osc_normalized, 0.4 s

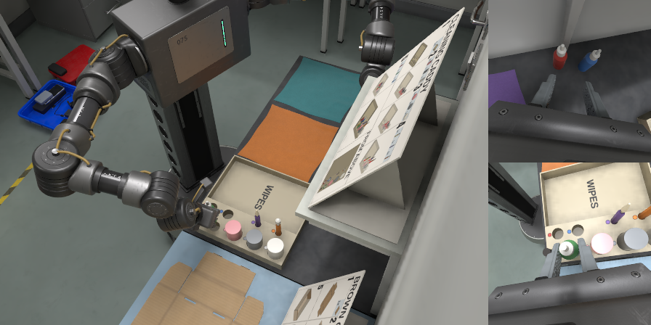R 475 -271 125, -26 53 -81, 91 42 -1, 29. L 650 283 103, 62 -12 -77, -11 -99 6, 48. Base. Camera 1125 -572 1253, -50 34 -80, 64 77 -8

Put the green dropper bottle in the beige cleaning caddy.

[-0.006, 0.013, -0.155, 0.005, -0.006, 0.006, 0.53, 0.234, 0.092, -0.104, 0.073, -0.014, -0.027, 0.13, 0.000, 0.000, 0.000]
